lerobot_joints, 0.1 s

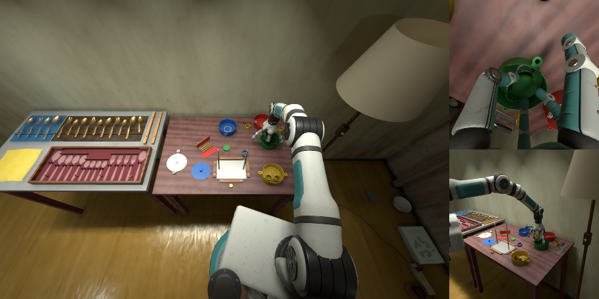R joints -13 76 53 0 51 5, 737 157 75, 0 -1 -100, 99 14 0, 41, tips 0 -28 147, 94 -30 143, 17 24 147, -17 24 146, -93 -31 143. Torso joints 775. Base. Camera 10 211 968, 51 17 -84, 32 -95 0
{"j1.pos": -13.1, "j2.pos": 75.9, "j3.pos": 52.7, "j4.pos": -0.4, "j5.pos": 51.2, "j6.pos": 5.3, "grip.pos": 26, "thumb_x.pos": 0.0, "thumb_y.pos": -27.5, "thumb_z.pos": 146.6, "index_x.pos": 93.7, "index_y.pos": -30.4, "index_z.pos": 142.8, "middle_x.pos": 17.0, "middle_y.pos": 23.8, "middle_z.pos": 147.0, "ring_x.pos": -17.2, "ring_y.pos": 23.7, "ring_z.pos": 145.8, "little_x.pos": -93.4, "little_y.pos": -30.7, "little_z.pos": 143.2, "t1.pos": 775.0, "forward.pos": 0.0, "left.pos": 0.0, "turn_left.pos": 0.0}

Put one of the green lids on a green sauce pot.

{"j1.pos": -12.8, "j2.pos": 76.6, "j3.pos": 51.9, "j4.pos": 0.8, "j5.pos": 51.5, "j6.pos": 4.2, "grip.pos": 17, "thumb_x.pos": 0.0, "thumb_y.pos": -21.9, "thumb_z.pos": 144.4, "index_x.pos": 93.4, "index_y.pos": -30.1, "index_z.pos": 143.0, "middle_x.pos": 13.9, "middle_y.pos": 17.9, "middle_z.pos": 144.7, "ring_x.pos": -15.2, "ring_y.pos": 20.2, "ring_z.pos": 144.3, "little_x.pos": -93.6, "little_y.pos": -31.0, "little_z.pos": 143.1, "t1.pos": 775.0, "forward.pos": 0.0, "left.pos": 0.0, "turn_left.pos": 0.0}
